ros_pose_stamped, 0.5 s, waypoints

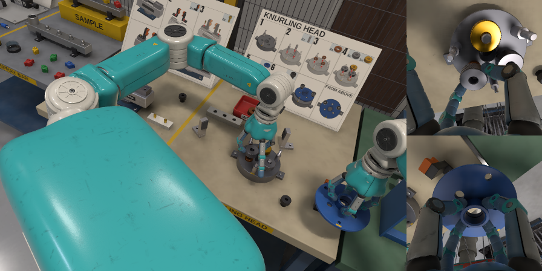R 459 -202 135, 0 -1 -100, -90 -44 1, 33, tips 0 -23 122, 24 0 123, 0 24 123, -23 0 122. L 444 60 73, 0 0 -100, 80 -60 0, 34, tips 0 22 124, 98 0 106, 0 -25 125, -98 0 106. Base. Camera -79 -217 681, 52 47 -72, 76 -64 13
right_pose: {position: {x: 0.4591, y: -0.2024, z: 0.1350}, orientation: {x: 0.849, y: -0.529, z: 0.000, w: 0.004}}
right_gripper: {position: 0.0333}
right_thumb: {thumb_x: 0.0000, thumb_y: -0.0226, thumb_z: 0.1224}
right_index: {index_x: 0.0236, index_y: 0.0000, index_z: 0.1226}
right_middle: {middle_x: 0.0000, middle_y: 0.0240, middle_z: 0.1226}
right_ring: {ring_x: -0.0230, ring_y: 0.0000, ring_z: 0.1225}
left_pose: {position: {x: 0.4440, y: 0.0602, z: 0.0732}, orientation: {x: 0.893, y: 0.449, z: 0.001, w: 0.002}}
left_gripper: {position: 0.0343}
left_thumb: {thumb_x: 0.0000, thumb_y: 0.0222, thumb_z: 0.1240}
left_index: {index_x: 0.0983, index_y: 0.0000, index_z: 0.1061}
left_middle: {middle_x: 0.0000, middle_y: -0.0254, middle_z: 0.1245}
left_ring: {ring_x: -0.0984, ring_y: 0.0000, ring_z: 0.1064}
base: {forward: 0.0000, left: 0.0000, turn_left: 0.000}

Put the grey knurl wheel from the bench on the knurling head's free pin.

right_pose: {position: {x: 0.4589, y: -0.2023, z: 0.1360}, orientation: {x: 0.849, y: -0.529, z: 0.001, w: 0.004}}
right_gripper: {position: 0.0183}
right_thumb: {thumb_x: 0.0000, thumb_y: -0.0005, thumb_z: 0.1112}
right_index: {index_x: -0.0094, index_y: 0.0030, index_z: 0.1016}
right_middle: {middle_x: 0.0000, middle_y: -0.0099, middle_z: 0.1007}
right_ring: {ring_x: 0.0100, ring_y: 0.0030, ring_z: 0.1015}
left_pose: {position: {x: 0.4434, y: 0.0598, z: 0.0612}, orientation: {x: 0.893, y: 0.449, z: 0.000, w: 0.002}}
left_gripper: {position: 0.0197}
left_thumb: {thumb_x: 0.0000, thumb_y: 0.0089, thumb_z: 0.1184}
left_index: {index_x: 0.0976, index_y: 0.0000, index_z: 0.1066}
left_middle: {middle_x: 0.0000, middle_y: -0.0073, middle_z: 0.1174}
left_ring: {ring_x: -0.0981, ring_y: 0.0000, ring_z: 0.1063}
base: {forward: 0.0002, left: 0.0000, turn_left: 0.000}
